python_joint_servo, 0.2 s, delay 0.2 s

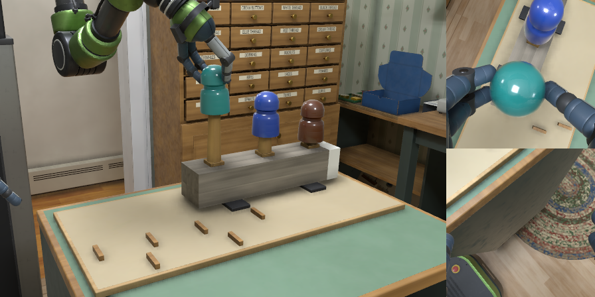R joints -11 4 91 48 -98 39, 515 -7 83, 39 43 -81, 80 -60 7, 126, tips 0 -75 146, 12 74 147, -12 74 147. L joints 9 9 119 -29 -87 167, 498 412 276, -15 50 -85, 95 30 0, 43, tips 0 28 144, 12 -31 146, -12 -32 147. Torso joints 770. Base. Camera 1310 -27 433, -83 47 -32, 49 87 2
right.servo_j([-0.186, 0.071, 1.582, 0.840, -1.702, 0.674])
right.gripper.move(0.126)
right.move_thumb(0.000, -0.075, 0.146)
right.move_index(0.012, 0.074, 0.147)
right.move_middle(-0.012, 0.074, 0.147)
left.servo_j([0.153, 0.149, 2.085, -0.512, -1.515, 2.922])
left.gripper.move(0.043)
left.move_thumb(0.000, 0.028, 0.144)
left.move_index(0.012, -0.031, 0.146)
left.move_middle(-0.012, -0.032, 0.147)
torso.move(0.770)
base.move(0.000, 0.000, 0.000)

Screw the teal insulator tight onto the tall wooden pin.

left.servo_j([0.153, 0.122, 2.057, -0.514, -1.466, 2.949])
left.gripper.move(0.028)
left.move_thumb(0.000, 0.006, 0.136)
left.move_index(0.012, -0.010, 0.141)
left.move_middle(-0.012, -0.010, 0.141)
